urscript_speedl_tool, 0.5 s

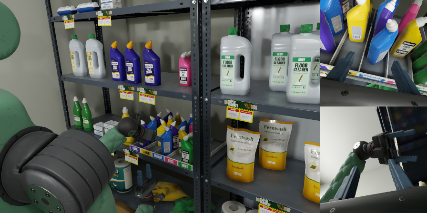R -112 643 1104, 0 -100 0, 55 0 83, 55. L -59 528 1206, 50 57 65, 79 0 -61, 72. Base. Camera 642, -2 29 96, 100 6 0

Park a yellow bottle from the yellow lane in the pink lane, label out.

speedl(in_tool([-0.001, 0.000, 0.000, 0.00, 0.00, 0.00]), a=5) # right
rq_move(127) # right
speedl(in_tool([0.049, -0.117, 0.112, 0.05, -0.12, -0.02]), a=5) # left
rq_move(88) # left
set_base([0.000, 0.000, 0.000])
